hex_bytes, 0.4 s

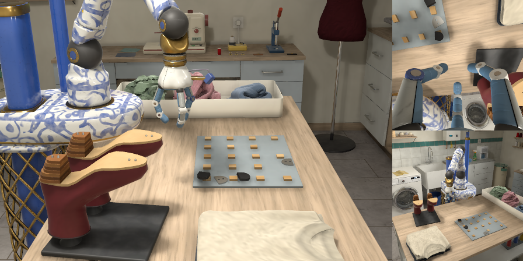R -61 409 1162, -1 100 1, -66 0 -75, 44, tips 0 -30 146, 26 15 146, -26 15 146. Base. Camera 637, -1 36 93, 100 2 0

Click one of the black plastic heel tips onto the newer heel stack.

8544CBC3D7E98014EAB0F800800800800800800800800800800800800
